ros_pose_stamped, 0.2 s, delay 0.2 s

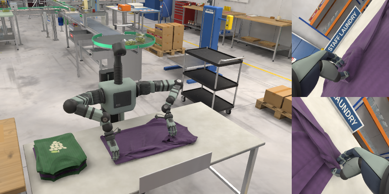R 465 -200 828, -5 -1 -100, 100 3 -6, 26, tips 13 20 104, 17 58 106, 3 58 106, -11 59 103. L 432 254 849, 29 -4 -95, -94 16 -30, 26, tips 13 -20 105, 18 -59 106, 4 -58 105, -12 -59 103. Base. Camera 1772 -692 1925, -79 43 -43, 47 88 2
right_pose: {position: {x: 0.4648, y: -0.1996, z: 0.8280}, orientation: {x: -0.695, y: -0.718, z: 0.023, w: 0.016}}
right_gripper: {position: 0.0257}
right_thumb: {thumb_x: 0.0128, thumb_y: 0.0199, thumb_z: 0.1042}
right_index: {index_x: 0.0172, index_y: 0.0581, index_z: 0.1057}
right_middle: {middle_x: 0.0028, middle_y: 0.0583, middle_z: 0.1056}
right_ring: {ring_x: -0.0110, ring_y: 0.0591, ring_z: 0.1027}
left_pose: {position: {x: 0.4323, y: 0.2541, z: 0.8491}, orientation: {x: -0.639, y: 0.755, z: -0.114, w: 0.099}}
left_gripper: {position: 0.0258}
left_thumb: {thumb_x: 0.0129, thumb_y: -0.0198, thumb_z: 0.1047}
left_index: {index_x: 0.0179, index_y: -0.0586, index_z: 0.1060}
left_middle: {middle_x: 0.0036, middle_y: -0.0578, middle_z: 0.1051}
left_ring: {ring_x: -0.0116, ring_y: -0.0592, ring_z: 0.1029}
base: {forward: 0.0000, left: 0.0000, turn_left: 0.000}

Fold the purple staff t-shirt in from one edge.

right_pose: {position: {x: 0.4611, y: -0.2002, z: 0.8279}, orientation: {x: -0.695, y: -0.718, z: 0.035, w: 0.025}}
right_gripper: {position: 0.0344}
right_thumb: {thumb_x: 0.0128, thumb_y: 0.0159, thumb_z: 0.1042}
right_index: {index_x: 0.0173, index_y: 0.0628, index_z: 0.1047}
right_middle: {middle_x: 0.0032, middle_y: 0.0625, middle_z: 0.1053}
right_ring: {ring_x: -0.0104, ring_y: 0.0627, ring_z: 0.1026}
left_pose: {position: {x: 0.4286, y: 0.2553, z: 0.8478}, orientation: {x: -0.643, y: 0.759, z: -0.078, w: 0.067}}
left_gripper: {position: 0.0346}
left_thumb: {thumb_x: 0.0129, thumb_y: -0.0158, thumb_z: 0.1047}
left_index: {index_x: 0.0179, index_y: -0.0627, index_z: 0.1050}
left_middle: {middle_x: 0.0036, middle_y: -0.0632, middle_z: 0.1054}
left_ring: {ring_x: -0.0103, ring_y: -0.0626, ring_z: 0.1021}
